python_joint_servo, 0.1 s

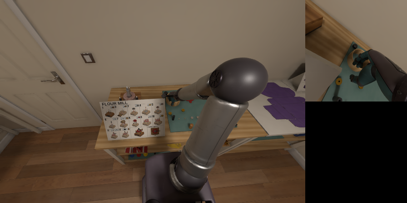R joints 22 23 16 118 -30 2 22, 528 -42 139, 1 0 -100, 100 -3 1, 30, tips 15 24 124, 24 70 126, 6 69 125, -10 40 66, -22 39 60. Torso joints 727. Base. Camera 19 147 759, 65 -5 -76, -8 -100 0
arm.servo_j([0.392, 0.401, 0.275, 2.068, -0.523, 0.036, 0.378])
arm.gripper.move(0.030)
arm.move_thumb(0.015, 0.024, 0.124)
arm.move_index(0.024, 0.070, 0.126)
arm.move_middle(0.006, 0.069, 0.125)
arm.move_ring(-0.010, 0.040, 0.066)
arm.move_little(-0.022, 0.039, 0.060)
torso.move(0.727)
base.move(0.000, 0.000, 0.000)

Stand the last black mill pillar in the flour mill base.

arm.servo_j([0.496, 0.302, 0.306, 2.257, -0.532, -0.051, 0.340])
arm.move_thumb(0.016, 0.024, 0.124)
arm.move_ring(-0.010, 0.040, 0.065)
arm.move_little(-0.021, 0.039, 0.060)
